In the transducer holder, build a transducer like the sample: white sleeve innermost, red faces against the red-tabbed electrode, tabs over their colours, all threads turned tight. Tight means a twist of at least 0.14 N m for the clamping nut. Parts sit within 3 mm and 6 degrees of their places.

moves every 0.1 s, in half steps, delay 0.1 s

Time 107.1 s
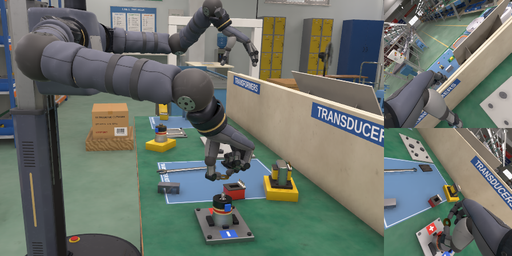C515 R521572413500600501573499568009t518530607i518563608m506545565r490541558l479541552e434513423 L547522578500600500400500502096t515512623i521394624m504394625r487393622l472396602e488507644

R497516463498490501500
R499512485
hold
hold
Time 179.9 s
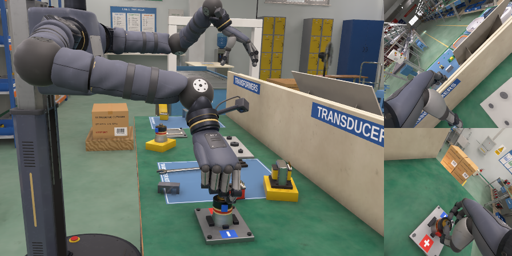C515 R519579407500600500534500406009t518530606i518562608m506545562r490543556l478542551e431515423 L547522578500600500400500502096t515512623i521394624m504394625r487393622l472396602e488507644

R501500502500562500500t499498501
R499500503500578500500
R500500504500584500500
R502498504501582502500t501499501
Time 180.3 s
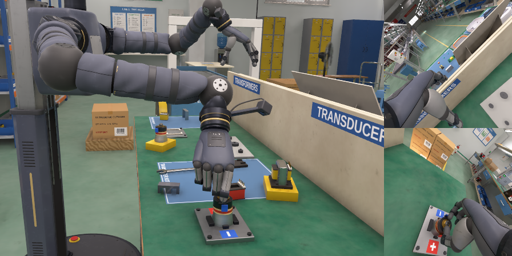C515 R519579407501600500480500402010t517529607i518562608m506545562r490543556l478542551e443519428 L547522578500600500400500502096t515512623i521394624m504394625r487393622l472396602e488507644

R500498504501568502500
R499500503500552500500t501501500i500501500m500500501r500499501l500500501
R500500500500528500500t501502500m500499503r500499502
R500500500500508500500l500499501
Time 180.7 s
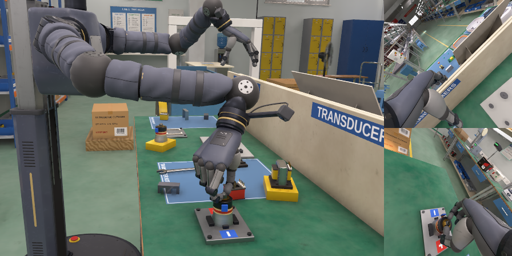C515 R519578408500600501444501417009t518529607i518562608m506545564r490542557l478542551e453522434 L547522578500600500400500502096t515512623i521394624m504394625r487393622l472396602e488507644

Rt500502499l500499501
hold
Rm500500502r500500502l501499502
Rl501500502
hold
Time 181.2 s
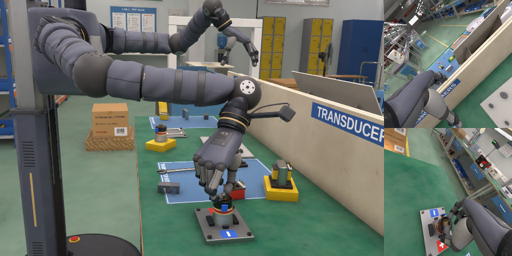C515 R519579408500600501444501417007t518531606i518563608m506544567r490542559l478541554e453522434 L547522578500600500400500502096t515512623i521394624m504394625r487393622l472396602e488507644

Rr500499501l500500501
Rt500504500i501496500m500499507r500498507l501498506
Rt500505500i501495500
Rt499500500i500495500
Rt500498500i500495500r500500501
